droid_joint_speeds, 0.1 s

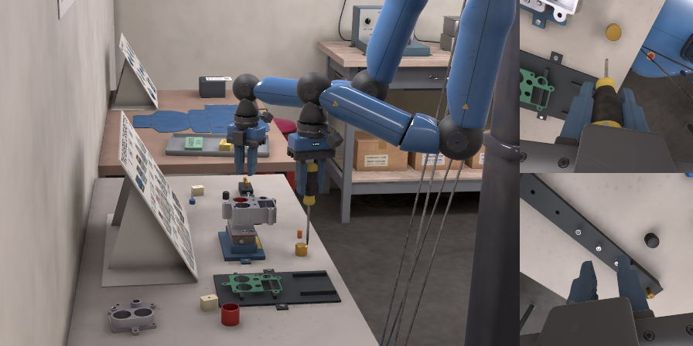R joints 16 10 84 1 -94 -69, 480 -330 99, 0 1 -100, 80 -61 -1, 25. L joints -25 -1 112 0 -110 -53, 388 72 178, 0 0 -100, -98 -20 0, 29. Torso joints 845. Base. Camera 749 1764 746, -14 -94 -30, -99 14 2

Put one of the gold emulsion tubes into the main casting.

[0.36, 0.11, -0.23, 0.02, 0.09, -0.63, 0.73, 0.00, 0.00, 0.00, 0.00, 0.00, 0.00, 1.00, 0.000, 0.000, 0.000, 0.00]
